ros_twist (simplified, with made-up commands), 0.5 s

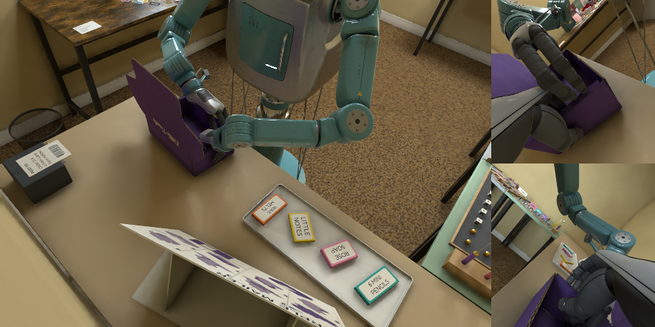R 403 83 86, 4 40 -92, 9 91 40, 26, tips 15 26 124, 21 68 125, 4 67 125. L 457 104 33, 1 -1 -100, 2 100 -1, 4, tips 14 -38 122, 19 -56 124, 4 -58 123. Base. Camera 924 574 790, -52 -39 -76, -66 74 8

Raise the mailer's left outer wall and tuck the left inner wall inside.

right_twist: {linear: {x: 0.000, y: 0.000, z: -0.014}, angular: {x: 0.00, y: 0.00, z: 0.00}}
right_gripper: {position: 0.017}
right_thumb: {thumb_x: 0.000, thumb_y: 0.000, thumb_z: 0.000}
right_index: {index_x: 0.000, index_y: 0.000, index_z: 0.000}
right_middle: {middle_x: 0.000, middle_y: 0.000, middle_z: 0.000}
left_twist: {linear: {x: 0.000, y: 0.000, z: -0.001}, angular: {x: 0.00, y: 0.00, z: 0.00}}
left_gripper: {position: 0.000}
left_thumb: {thumb_x: 0.000, thumb_y: 0.000, thumb_z: 0.000}
left_index: {index_x: 0.000, index_y: 0.000, index_z: 0.000}
left_middle: {middle_x: 0.000, middle_y: 0.000, middle_z: 0.000}
cmd_vel: {linear: {x: 0.000, y: 0.000}, angular: {z: 0.000}}
